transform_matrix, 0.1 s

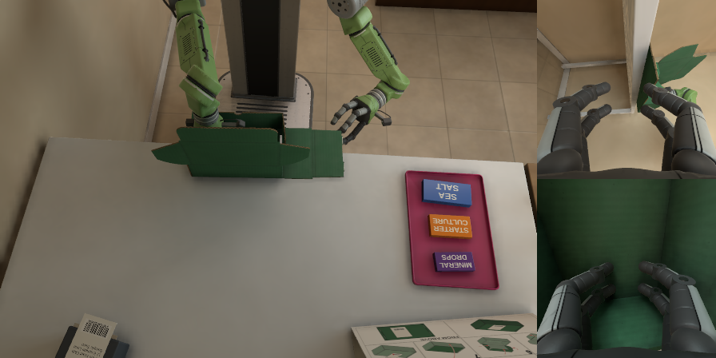R 573 -60 881, 13 1 -99, 99 6 13, 34, tips 18 -25 146, 18 25 147, -18 25 147, -18 -25 146. L 431 280 811, 75 -66 2, -9 -6 99, 45, tips 18 31 146, 18 -30 146, -18 -30 146, -18 30 146. Base. Camera 1130 147 1932, -43 -5 -90, -9 100 -1
right matrix: -0.062 0.989 0.134 0.573 0.998 0.060 0.012 -0.060 0.004 0.134 -0.991 0.881; gripper: 0.034; thumb: 0.018 -0.025 0.146; index: 0.018 0.025 0.147; middle: -0.018 0.025 0.147; ring: -0.018 -0.025 0.146
left matrix: 0.653 -0.088 0.752 0.431 0.750 -0.065 -0.658 0.280 0.107 0.994 0.024 0.811; gripper: 0.045; thumb: 0.018 0.031 0.146; index: 0.018 -0.030 0.146; middle: -0.018 -0.030 0.146; ring: -0.018 0.030 0.146
base: 0.000 0.000 0.000

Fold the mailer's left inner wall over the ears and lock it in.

right matrix: -0.056 0.989 0.137 0.574 0.998 0.055 0.009 -0.060 0.002 0.138 -0.990 0.872; gripper: 0.035; thumb: 0.018 -0.025 0.147; middle: -0.018 0.026 0.146; ring: -0.018 -0.025 0.147
left matrix: 0.596 -0.012 0.803 0.446 0.803 -0.004 -0.596 0.275 0.011 1.000 0.007 0.808; middle: -0.018 -0.031 0.146
